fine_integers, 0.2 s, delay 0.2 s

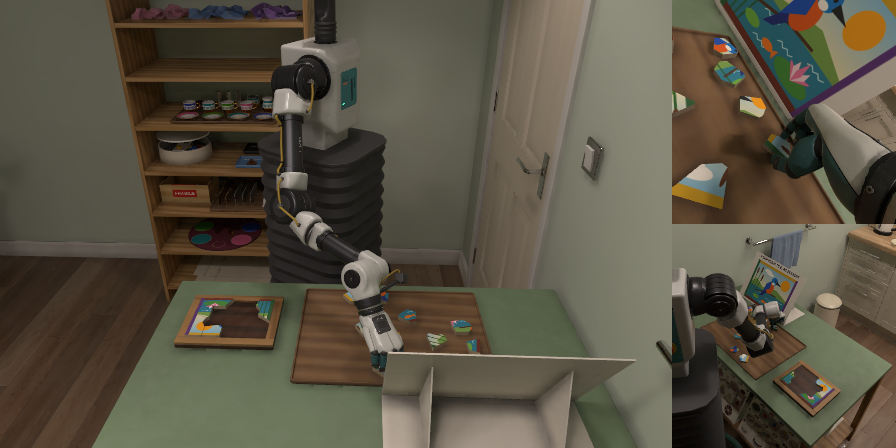R 483 -484 25, 1 -1 -100, 87 -49 2, 16, tips 15 25 124, 15 68 125, 7 44 72, -10 40 64, -21 39 57. Base. Camera 887 -1296 898, -49 73 -48, 83 55 -1
48280,-48422,2527,26996,15773,107,1632,1514,2466,12420,1513,6839,12533,656,4358,7167,-977,3997,6395,-2121,3898,5740,0,0,0

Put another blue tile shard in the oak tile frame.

48264,-48407,2860,26994,15771,110,161,1515,2972,12355,1595,6302,12461,657,4361,6848,-975,4050,6064,-2047,3946,5624,9,8,2
